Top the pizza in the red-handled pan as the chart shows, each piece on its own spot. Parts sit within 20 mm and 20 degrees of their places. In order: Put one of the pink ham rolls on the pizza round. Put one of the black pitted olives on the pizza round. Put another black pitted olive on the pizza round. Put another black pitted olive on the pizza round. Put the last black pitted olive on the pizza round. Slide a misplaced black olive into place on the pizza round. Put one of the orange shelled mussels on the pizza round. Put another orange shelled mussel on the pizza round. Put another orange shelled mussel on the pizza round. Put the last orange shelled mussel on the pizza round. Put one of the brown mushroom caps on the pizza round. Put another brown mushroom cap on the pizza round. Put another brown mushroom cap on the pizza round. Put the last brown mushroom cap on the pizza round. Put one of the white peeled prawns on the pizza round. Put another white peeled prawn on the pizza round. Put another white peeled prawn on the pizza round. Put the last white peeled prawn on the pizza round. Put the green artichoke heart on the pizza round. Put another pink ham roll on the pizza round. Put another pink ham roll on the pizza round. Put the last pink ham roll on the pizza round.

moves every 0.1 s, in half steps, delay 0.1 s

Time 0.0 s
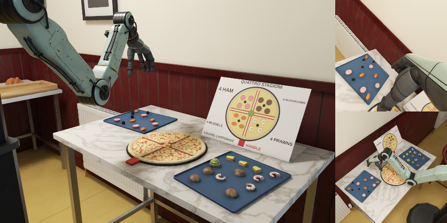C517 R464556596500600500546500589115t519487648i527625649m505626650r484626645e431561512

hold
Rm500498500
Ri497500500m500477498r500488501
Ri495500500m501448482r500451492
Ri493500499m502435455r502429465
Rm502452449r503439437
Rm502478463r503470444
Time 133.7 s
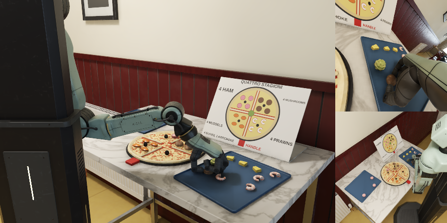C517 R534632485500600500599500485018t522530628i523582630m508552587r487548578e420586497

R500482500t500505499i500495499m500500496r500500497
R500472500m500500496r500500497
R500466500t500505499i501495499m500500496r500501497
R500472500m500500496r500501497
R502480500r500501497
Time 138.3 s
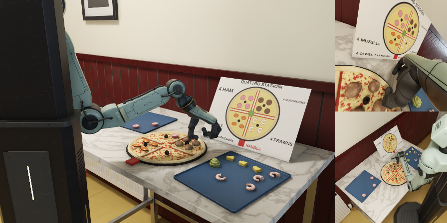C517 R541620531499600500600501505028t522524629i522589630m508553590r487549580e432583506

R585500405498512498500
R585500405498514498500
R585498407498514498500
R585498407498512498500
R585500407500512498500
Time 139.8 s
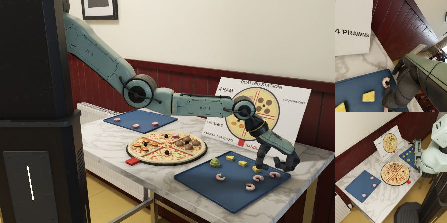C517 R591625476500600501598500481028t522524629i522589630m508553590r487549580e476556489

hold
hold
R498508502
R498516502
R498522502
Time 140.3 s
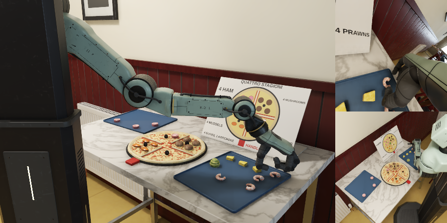C517 R591627476500600500598500481028t522524629i522589630m508553590r487549580e476555489

R500522502t500502500i500498500
R500520500t500506500i500495500
R500512500t500509500i501492500
Rt500511500i501490500
R498502500t500500499i500499499m500500499r500500499
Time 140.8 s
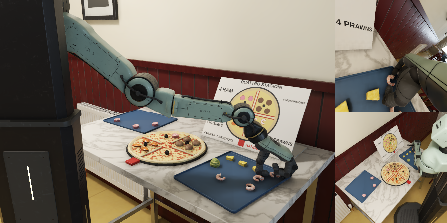C517 R591631476500600500598500481021t522529629i523584630m508553590r487549580e477554489

Rt500500499i500498499m500500497r500500497
Rt501502498i501497498m500499496r500500496
R500500500m500500496
R498492500t501505499i501494499m500500496r500500497
R498484500t500505499m500500496r500500497
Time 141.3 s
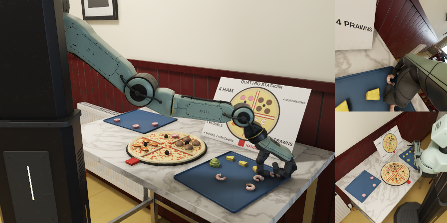C517 R591631476500600500598500481016t523532628i523581630m508552586r487549576e477554489

R500472500m500500496r500500497
R500466500t500506498i501495498m500500496r500500497
R500472500m500500496r500501497
R500482500m500500497r500501497
R500490500i500494498m500501497r500501497
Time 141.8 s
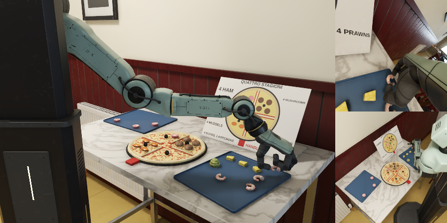C517 R591625476500600500598500481015t522532628i523580630m508553579r487549572e476556489

hold
Rm500501498r500501498
hold
R498500500
R488496505500498500500r500501499
R473490511500494500500
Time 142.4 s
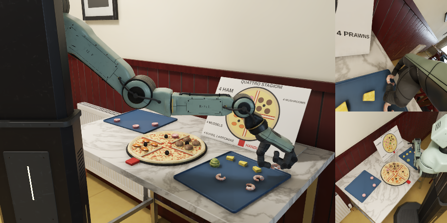C517 R590624476500600500598500481015t522532628i523580630m508554576r487551568e475556489

R453488519500492500500
R439488523500490500500
R429490528500486500500
R418494532502484502500
R408498535502482502500
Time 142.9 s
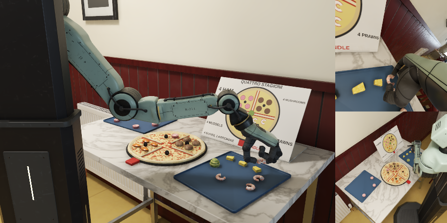C517 R577621481501600499599499489015t522532628i523580630m508554576r487551567e461569492

R396500540500480502500
R386502544500478502500
R380502546502478502500
R380502548502478502500
R380502546500478504500
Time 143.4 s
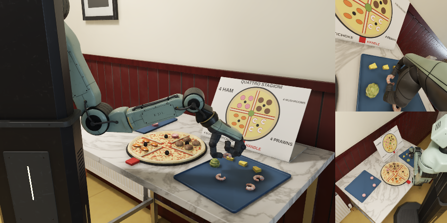C517 R545620493502600500600499510015t522532628i523580630m508554576r487551567e429584497

R380502546500476504500
R380502546502476504500
R380502546502478504500
R390508542500480502500
R404516537500482502500
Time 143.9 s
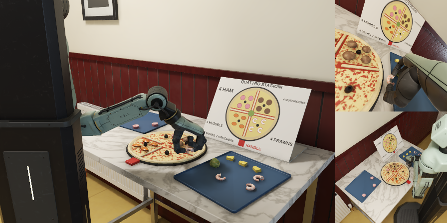C517 R513620506501600499595499530015t522532628i523580630m508554576r487551567e400588500

R429530528502486502500
R457540518502492502500
R478536509
R494526502500498502500t501505499i501495499
R500514500t500502500i500498500
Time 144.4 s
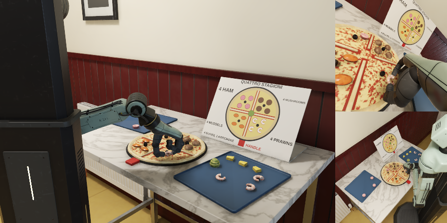C517 R499628511500600500592500538015t522532628i523580630m508554576r487551567e388587501

R500506500t500499500i500500499
Ri500500499
Rt500499499i500501499
Ri500501500
Rt500497500i500502500
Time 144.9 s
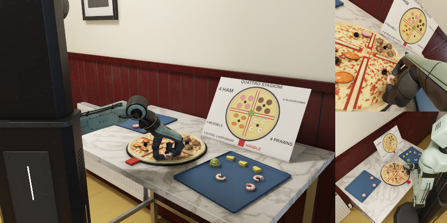C517 R499629511500600500592500539017t523531629i523581630m508554576r487551567e388587501

Rt500494501i499505500m500499503r500499502
Rt499495500i499505500m500499507r500499506
Rr500497508
R500496500i500501501m500500507r500498508
R500486500t500501500m500500507r500499506
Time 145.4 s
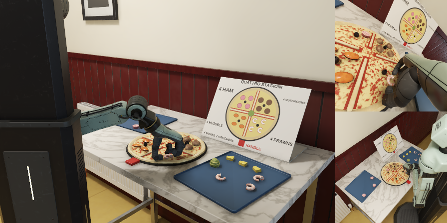C517 R499630511500600500592500539025t522525628i522587630m508553582r487550573e388587501

R504472498t500498500i500502500r500500504
R513460489500502500500m500500504
R529460476500504500500
R554474455500506500500r500500501
R575488438500510502500
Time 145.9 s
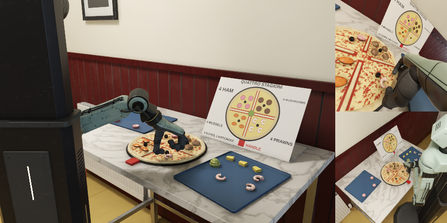C517 R502622509500600500593500538028t522524628i522589630m508553589r487549579e393587501

R592496425500512502500
R600500417500514500500
R602504413500514498500
R600510415498514498500
R590516425498512498500
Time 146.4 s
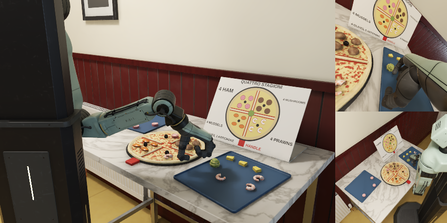C517 R529621486499600501597500526028t522523628i522589630m508553589r487549580e424585494

R573520438498510498500
R550516459498508498500
R529510476
R512506491
hold
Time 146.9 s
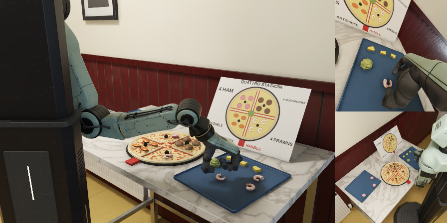C517 R544625473499600500598501519028t522523628i522589630m508553589r487549580e435582489

R498502502
hold
hold
R498508500500508500500
R496516500500514500500
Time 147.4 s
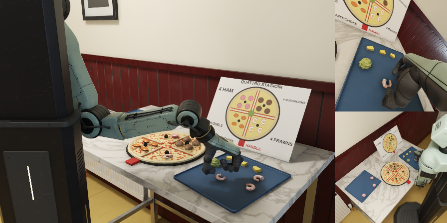C517 R544625473500600500598500519028t522523628i522589630m508553589r487549580e435582489

R498522502500510500500
R500524502t500502500i500499500
R500520500t500505500i500495500
R500512498t501508500i501492500
R500506498t500510500i501490500
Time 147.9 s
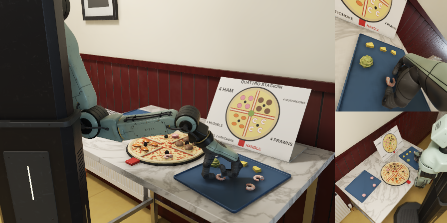C517 R544631474500600500599500512026t522525628i522588630m508553589r487549580e433583490

R498502500t501500500i500499500
Rt500501499i500499499m500500498r500500498
Rt500502498i500497498m500499496r500500496
Rt500505499i501495499
R500498500t500505499m500500496r500500496
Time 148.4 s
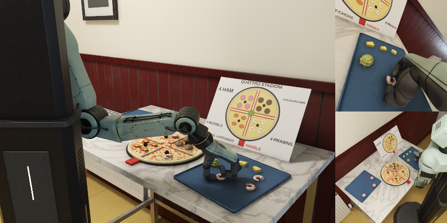C517 R544632473500600500599500513017t522531628i523582629m508553588r487549578e433583490

R500490500i501495499m500500496r500500497
R500482500t500505499m500500496r500500497
R500472500m500500496r500500497
R500468500t500506499i500495499m500500496r500501497
R500472500m500500496r500501497
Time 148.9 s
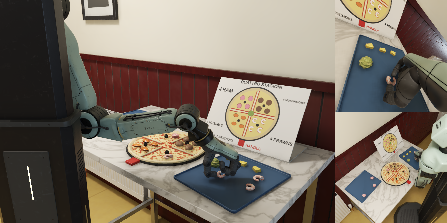C517 R544627473500600500599500512015t522532628i523580630m508552581r487549572e433582490

R500482500t501506498i501494498m500500497r500501497
R500490500
Ri501494498m500501498r500501498
hold
hold
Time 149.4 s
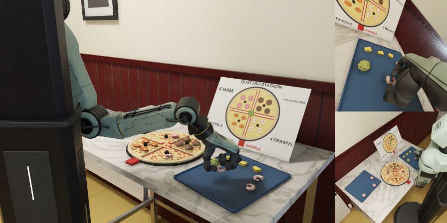C517 R544624473500600500599500513015t523532629i523580630m508553576r487550568e434582490

R494496508500508500500m500501500r500501499
R487492519500516500500
R472486538500528500500
R459484554500542500500
R453490561500548500500
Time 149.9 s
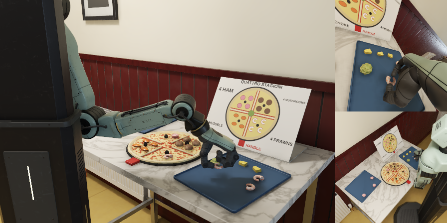C517 R541622478500600500600500500015t523532629i523580630m508554576r487551567e429584493

R453496563500548500500
R453498563500550502500
R453500563500550502500
R451502565500550502500
R451500567498552500500
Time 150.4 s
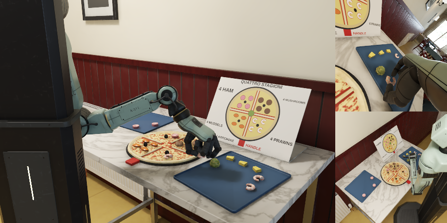C517 R528620495500600500589500454015t523532629i523580630m508554576r487551567e416587500

R449500567498554502500
R448502569500554502500
R446502573502556502500
R451508565502550504500
R465514550500538504500
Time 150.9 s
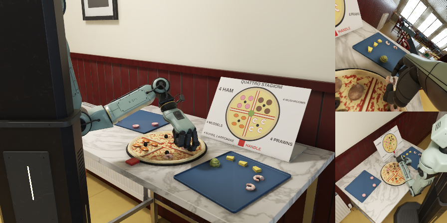C517 R513620513502600500554499416015t523532629i523580630m508554576r487551567e416587505

R478526531500524504500
R489538515502512504500
R496536504
R500526502t500505498i501495498
R500514500t500502499i500498499
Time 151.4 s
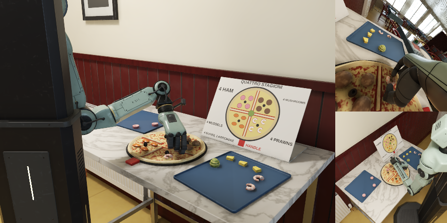C517 R508627521501600500535500406015t523532629i523580630m508554576r487551567e418586508

R500506500t500499500i500500501
Ri500501500
Rt500499500
R500500500t500499500i500501499
Rt500498500i500502500
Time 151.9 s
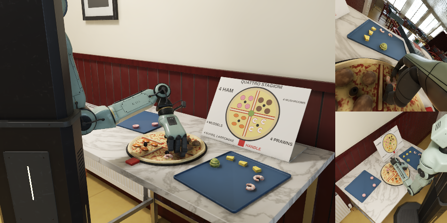C517 R508629521500600500536500407018t523531629i523582630m508554576r487551567e418586508

Rt500494501i499505500m500499502r500499502
Rt500495500m500499507r500498506
Rt500497500m500498509r500497509
Rm500499509r500498508
R500490500m500500506r500499506
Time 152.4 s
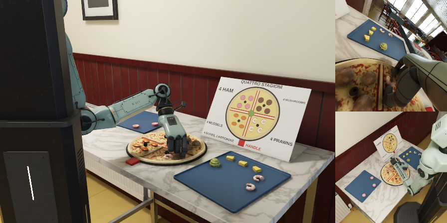C517 R508629521500600500536500407025t522526629i522587630m508552582r487549573e418586508

R500476500t500499500i500501500m500501504r500500504
R508464492500502500500t500498500i500502500
R519458479500504500500m500500502
R538468458500508500500
R555484439500512500500
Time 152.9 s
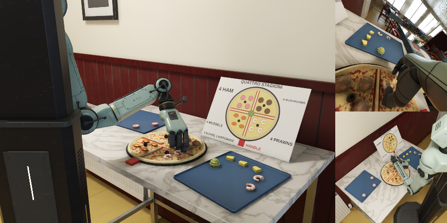C517 R510622519500600500534500406027t522524629i522588630m508553589r487548579e420586509

R570494422498516502500
R579498410498518500500
R585500405500518498500
R585500405500518498500
R583500405498518498500
